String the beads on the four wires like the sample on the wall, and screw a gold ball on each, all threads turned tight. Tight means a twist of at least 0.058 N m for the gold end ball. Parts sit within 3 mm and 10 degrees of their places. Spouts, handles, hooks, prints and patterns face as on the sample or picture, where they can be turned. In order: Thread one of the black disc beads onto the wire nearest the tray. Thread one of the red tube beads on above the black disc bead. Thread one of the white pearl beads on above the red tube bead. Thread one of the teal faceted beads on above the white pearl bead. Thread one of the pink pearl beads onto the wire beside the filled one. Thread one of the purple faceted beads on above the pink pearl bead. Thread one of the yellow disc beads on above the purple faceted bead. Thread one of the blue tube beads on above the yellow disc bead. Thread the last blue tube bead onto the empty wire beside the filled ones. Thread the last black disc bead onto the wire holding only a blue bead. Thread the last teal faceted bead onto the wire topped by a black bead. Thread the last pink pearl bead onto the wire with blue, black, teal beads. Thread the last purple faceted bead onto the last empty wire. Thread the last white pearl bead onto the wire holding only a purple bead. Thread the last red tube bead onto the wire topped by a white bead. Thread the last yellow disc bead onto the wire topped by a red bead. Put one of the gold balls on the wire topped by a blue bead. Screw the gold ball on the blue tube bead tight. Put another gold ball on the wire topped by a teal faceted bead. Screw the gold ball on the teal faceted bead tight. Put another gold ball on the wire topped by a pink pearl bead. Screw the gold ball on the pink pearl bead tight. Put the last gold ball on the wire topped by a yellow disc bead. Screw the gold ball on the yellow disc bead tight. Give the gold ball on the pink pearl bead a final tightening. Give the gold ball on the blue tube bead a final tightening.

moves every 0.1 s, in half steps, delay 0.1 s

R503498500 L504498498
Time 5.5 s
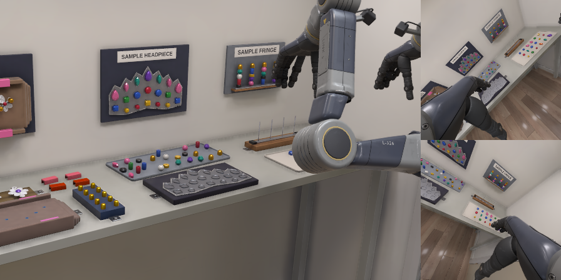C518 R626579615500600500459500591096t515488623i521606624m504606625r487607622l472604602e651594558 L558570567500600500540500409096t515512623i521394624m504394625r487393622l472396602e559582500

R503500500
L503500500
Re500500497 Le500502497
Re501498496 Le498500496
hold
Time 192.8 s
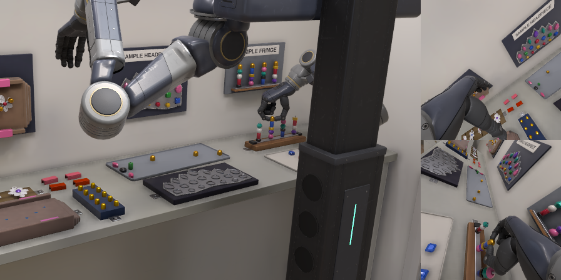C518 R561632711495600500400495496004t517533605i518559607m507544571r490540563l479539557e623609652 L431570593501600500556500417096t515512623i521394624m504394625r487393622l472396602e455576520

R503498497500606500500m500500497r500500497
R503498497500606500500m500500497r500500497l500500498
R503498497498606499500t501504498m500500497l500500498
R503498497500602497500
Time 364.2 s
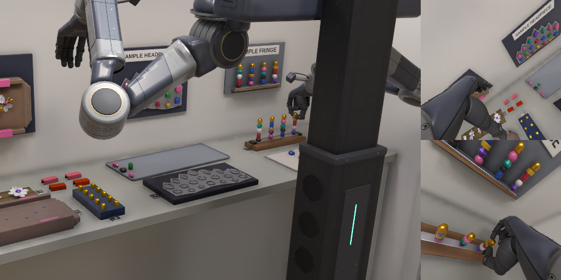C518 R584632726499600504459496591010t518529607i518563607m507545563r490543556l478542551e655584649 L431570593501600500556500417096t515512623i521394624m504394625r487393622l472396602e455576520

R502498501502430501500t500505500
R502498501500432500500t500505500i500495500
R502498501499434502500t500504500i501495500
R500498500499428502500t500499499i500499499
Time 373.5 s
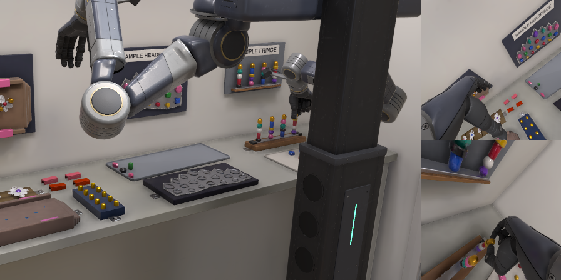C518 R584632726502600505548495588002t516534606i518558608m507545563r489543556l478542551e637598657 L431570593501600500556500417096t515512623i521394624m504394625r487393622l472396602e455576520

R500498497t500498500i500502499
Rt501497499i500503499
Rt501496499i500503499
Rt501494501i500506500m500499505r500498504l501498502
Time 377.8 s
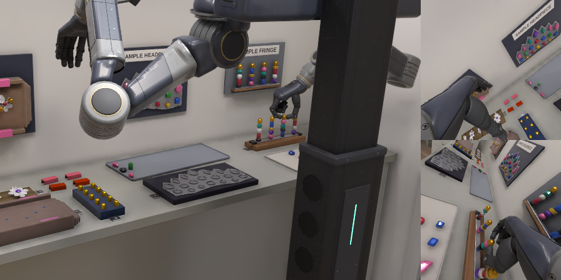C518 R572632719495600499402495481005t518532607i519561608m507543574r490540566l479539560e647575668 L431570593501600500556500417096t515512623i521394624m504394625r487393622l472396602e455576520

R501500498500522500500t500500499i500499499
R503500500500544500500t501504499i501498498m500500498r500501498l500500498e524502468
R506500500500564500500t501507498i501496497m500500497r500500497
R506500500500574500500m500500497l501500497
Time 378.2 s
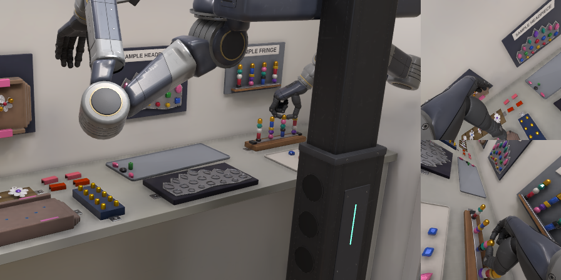C518 R572632719495600500400495505005t517531606i519559607m507544573r490540565l479539559e650576664 L431570593501600500556500417096t515512623i521394624m504394625r487393622l472396602e455576520

R504498498500568500500t501506498i501494498m500500497r500500497e528488466
R501498498500554500500m500500497r500500497l501501497
R501498498499530502500m500500497
R501498498500510503500m500500497r500500497l500500498
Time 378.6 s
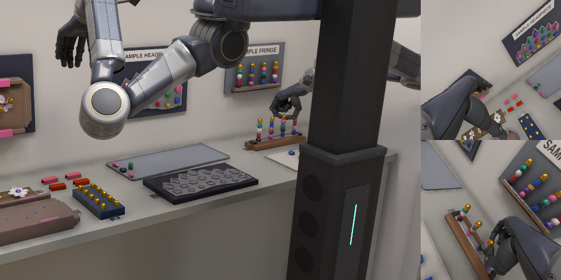C518 R573632719496600503413495548003t515533606i519558608m507544569r490540561l479540556e656574656 L431570593501600500556500417096t515512623i521394624m504394625r487393622l472396602e455576520

Rm500500497l500500498
hold
R501500498498506499500m500500497r500501497l500501498
R501500498498530499500
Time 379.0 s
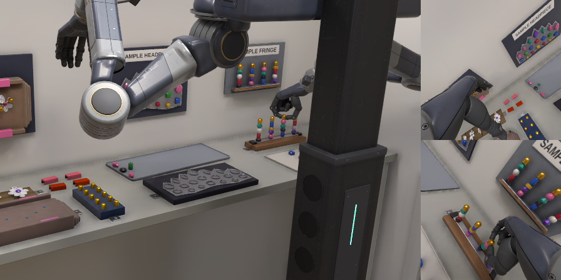C518 R573632719495600503414494550003t515533606i519558608m507544566r490540559l479540553e657574655 L431570593501600500556500417096t515512623i521394624m504394625r487393622l472396602e455576520

R503500500500550500500
R501500498502538501500t504505497i500494497m500501498r500501499l500501499
hold
hold
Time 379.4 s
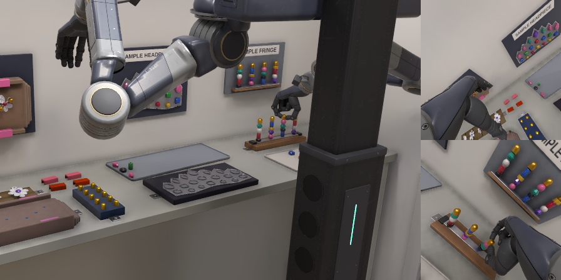C518 R573632719496600504430494571003t515533606i519559608m507544563r490541557l478541552e657577653 L431570593501600500556500417096t515512623i521394624m504394625r487393622l472396602e455576520

Rr500502499l500500499
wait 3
Rt506509495i502491495m500500501r499500501l501500501
Rt506513493i503487493
hold
R498500496500504500500i501487492r500500499
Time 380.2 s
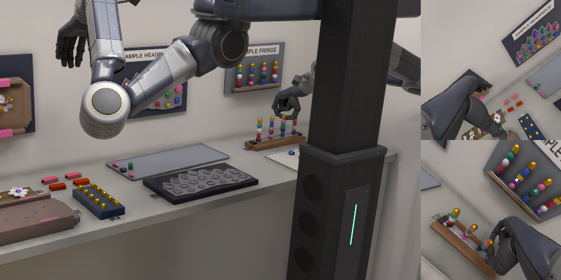C518 R573632719496600504429494571003t516533606i520558608m507545563r490543556l478542551e657577653 L431570593501600500556500417096t515512623i521394624m504394625r487393622l472396602e455576520

R497500495498518499500i498487492m500500499l500500499
R498500493498536499500
R500500494500554500500
R500500497500566500500t508513493i503487493e461568488
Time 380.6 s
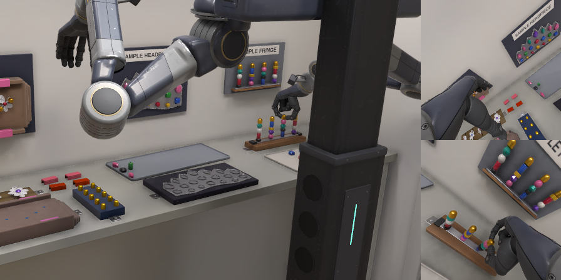C518 R573632719497600504440495580003t514534606i518558608m507545563r490543556l478542551e655581652 L431570593501600500556500417096t515512623i521394624m504394625r487393622l472396602e455576520

R498500496502570501500
R498500496502570501500
R497500495500570500500e436552519
R498500496501570498500i499487492
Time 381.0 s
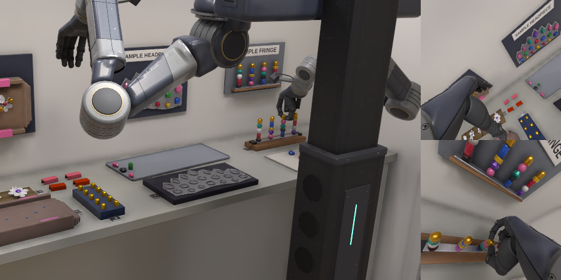C518 R574632719499600505486495599002t514534606i522558608m507545562r490543556l478542551e645595650 L432570593500600500556500417096t515512623i521394624m504394625r487393622l472396602e455576520

R498500496501570498500
R498502496500570500500t510513492e429526537
R495502496500560500500
R494500498500548500500t508510495i500489493
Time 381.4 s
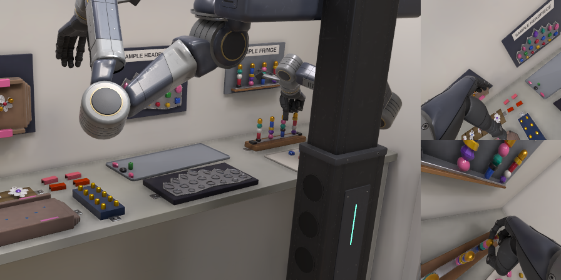C518 R574632718502600505537495593002t512534606i521558608m507545562r490543556l478542551e631602656 L431570593501600500556500417096t515512623i521394624m504394625r487393622l472396602e455576520

R494500498500528500500t503503499i499497499
Rt500499500i499501500
R494500500t501497501i499503501
Rt502495501i501504500
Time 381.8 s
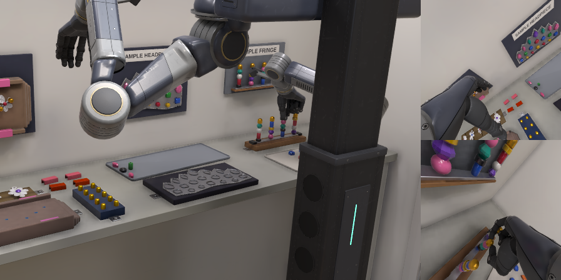C518 R574632718503600504557495582001t510535606i521558608m507545562r490543556l478542551e625604659 L431570593501600500556500417096t515512623i521394624m504394625r487393622l472396602e455576520

Rt502494501i501504500
Rt503493501i499507500m500499505r500498504l501499504
Rt504497500i498505500m500499506r500499504l500499503
Ri497503499m500500506r500498507l501498506
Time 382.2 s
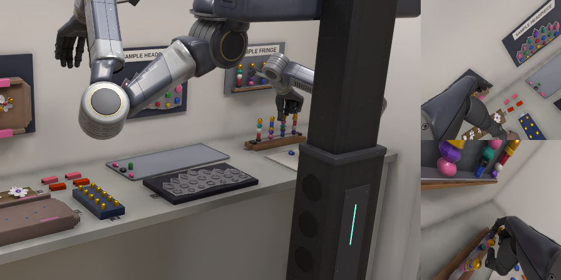C518 R573632718503600504557495582011t513528607i522563608m507544563r490542556l478541551e624604660 L431570593501600500556500417096t515512623i521394624m504394625r487393622l472396602e455576520

Rt503501499m500500506l500499503
Ri498500500m500500506r500500504l500500503
Ri498500500r500500502l500500502
Rr500500502
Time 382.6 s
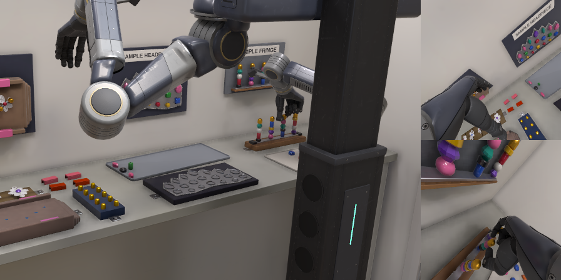C518 R573632718503600504557495582013t517527606i519566608m507544572r490541563l478540557e624604660 L431570593501600500556500417096t515512623i521394624m504394625r487393622l472396602e455576520

hold
Rr500500502l501500501
R501498498l501500501
R501486498500496500500
R500474497500488500500l500500501
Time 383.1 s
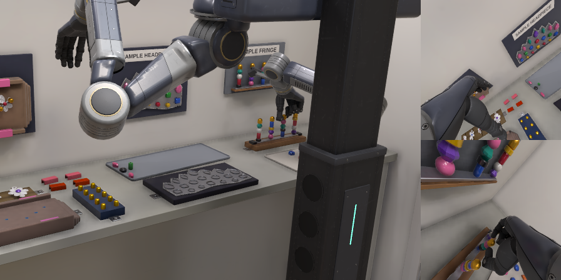C518 R573632718503600504557495582013t517527606i517566608m507544574r490541566l479539559e624604660 L431570593501600500556500417096t515512623i521394624m504394625r487393622l472396602e455576520

R497476495500464500500e532486496
R492484494500440500500e555482478
R491490492500422500500e568478466
R488492492502414501500e575470461
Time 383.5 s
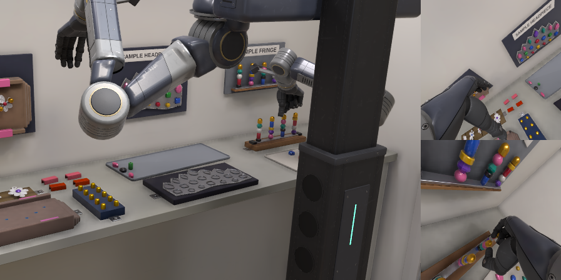C518 R572627717502600505533495594013t517527606i517566608m507544574r490541566l478539560e631601658 L431570593501600500556500417096t515512623i521394624m504394625r487393622l472396602e455576520

R486496491500410503500e575458467
R485496490499410502500e571446479
R485498490500410500500e563434493
R485500490500410503500
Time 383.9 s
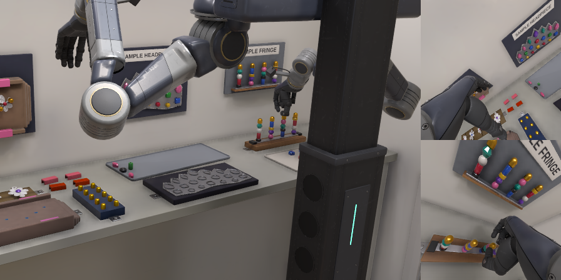C518 R569626715499600505467495594013t517527606i517566608m507544574r490541566l478539560e647592652 L431570593501600500556500417096t515512623i521394624m504394625r487393622l472396602e455576520

R486500491500414503500
R488500492499418502500
R486500491499418502500
R485500493500418503500
